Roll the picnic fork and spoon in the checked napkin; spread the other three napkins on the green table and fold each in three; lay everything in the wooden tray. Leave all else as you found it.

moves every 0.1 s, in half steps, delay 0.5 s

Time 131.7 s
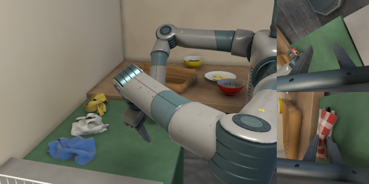C523 R532666586523556580484583446026e536574594 L509619451522584549444552436060e543566348

R500470493480500507500
R500470493481500506500
R498468493480500507500
R500472493481500506500
R501478496
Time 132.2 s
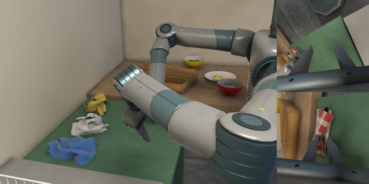C523 R531663582522562575482579441026e538569597 L509619451522584549444552436060e543566348

hold
R502496501497500500500
R502498501
hold
hold
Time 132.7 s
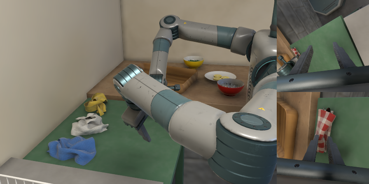C523 R530658581519572567479569431026e542563603 L509619451522584549444552436060e543566348

R506484495490500507540 L466504522495492506540e470474523
R508470489478498516540 L430510540489486512540
R508458483469498522540 L399514557482480517540
R509458482463498522515 L393516562481478518527
R510454480463498522500 L390516562480476520500e421456581
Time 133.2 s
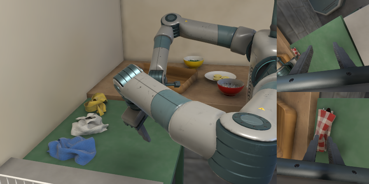C523 R530657580519574564479567429026e543562605 L509619451522584549444552436060e543566348

R510450477463498522500 L390516560482476521500e425456586
R510450477465498523500 L390516560482478521500e426458592
R508452479466496522500 L390518562483478520500e426460602
R507454480469496522500 L394524568481478518500
R506454482471494518500 L397530573482480517500
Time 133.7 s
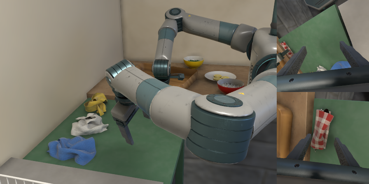C523 R531651578510584553474553420069e550556614 L495622458512589544447543427100e532559357

R503454482474494518500 L402536577481482516500
R502454484474494518500 L405540579482482514500e432486637
R502454484474494518500 L407542580482482514500
R502454484474494518500 L407544580482482514500
R502454484474494518500 L407542580481482516500
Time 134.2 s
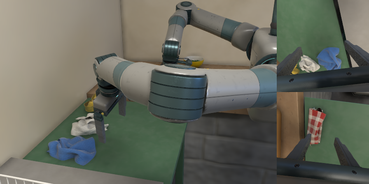C523 R533640573493596528469524408069e567550631 L470627472492595531456524414128e514550380

R502456484477494518500 L412540577482484514500
R501468488483496512500e545502527 L437528553487488510500
L468514529
hold
hold
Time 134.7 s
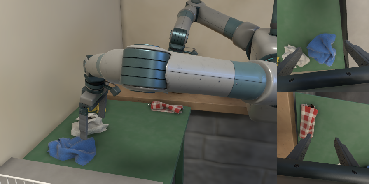C523 R533631569479597509472502404069e581550641 L449636489481597516466509406128e501549409

hold
hold
R503498500
hold
R502498497
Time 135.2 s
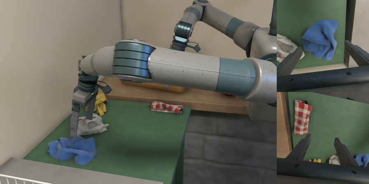C523 R532626568473596499474492404069e587550644 L439640498476597507472500404128e498551422

hold
hold
R502498497 L502518484499490494495
L504536471498480489500
L507552458498474483500
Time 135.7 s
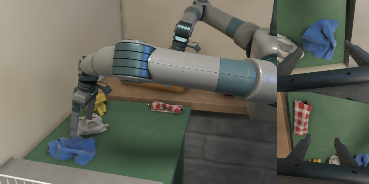C523 R533626568473596499474492404069e587550644 L439640498475597507472500404128e498551422

L508556456498472483495e491530508
L508556456498470483500e492532507
L509554459498470483495
L507554460498470483500
L508554463498472483495
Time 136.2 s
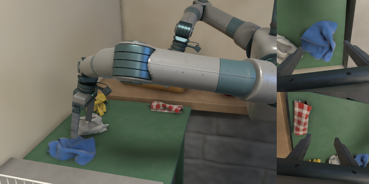C523 R533626568473596499474492404069e587550644 L440643496478597506476501403123e498552422

L506550469499478484500
L504546478501484488495
L502542484503488490500
L503538490503490492495
L500532493
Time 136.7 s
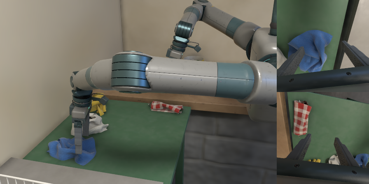C523 R533626568473596499474492404069e587550644 L441655487489599501497501400113e496559422

L501528496501498498495
L501522498
L501518498500500500495
L503516500
L501514498500500500495
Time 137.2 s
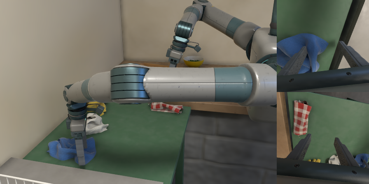C523 R533626567473596499474492404069e587550644 L441666482499600501511501401098e495568422

L503510500
L501504498500500500495
hold
L501498498500500500495
L503498500
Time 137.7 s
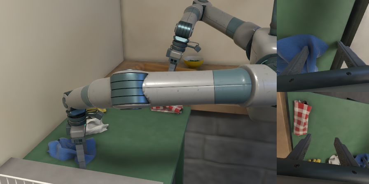C523 R533626568473596499474492404069e587550644 L441671482500600501511501401083e495571423

L503498500502500501495
hold
L501498498500500500495
L501498498500500500500
L503498500500500500495
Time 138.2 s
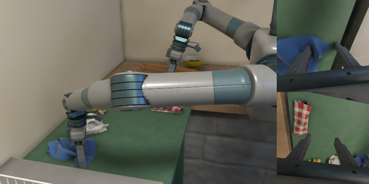C523 R533626568473596499474492404069e587550644 L441672482500600501511501401073e495571423

hold
L504498498500500500495
hold
L501498498500500500495
L501498498500500500490
